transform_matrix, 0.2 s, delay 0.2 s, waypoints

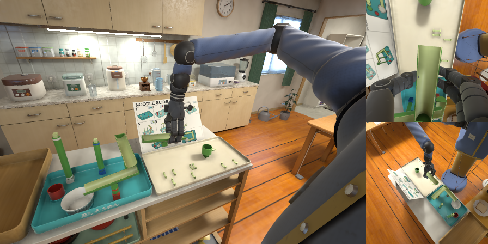R 649 -260 198, 6 11 -99, -92 38 -1, 36, tips 0 -30 176, 15 29 178, -15 29 178. Base. Camera 173 191 595, 60 -67 -44, -73 -69 5
matrix: -0.378 -0.924 0.059 0.649 -0.917 0.382 0.115 -0.260 -0.129 -0.011 -0.992 0.198; gripper: 0.036; thumb: 0.000 -0.030 0.176; index: 0.015 0.029 0.178; middle: -0.015 0.029 0.178
base: 0.000 0.000 0.000

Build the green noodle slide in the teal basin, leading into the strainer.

matrix: -0.401 -0.914 0.061 0.705 -0.906 0.406 0.123 -0.161 -0.137 -0.006 -0.991 0.226; gripper: 0.022; thumb: 0.000 -0.011 0.170; index: 0.015 0.015 0.174; middle: -0.015 0.015 0.174
base: 0.000 0.000 0.001
